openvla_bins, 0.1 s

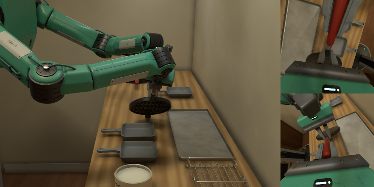R 56 -26 1368, -7 38 92, 98 20 -1, 20. L 50 2 1448, 1 100 0, -100 1 -8, 16. Base. Camera 617, 1 -95 -31

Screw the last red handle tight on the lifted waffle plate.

128 127 128 124 143 165 0 128 128 128 128 128 128 0 128 128 128
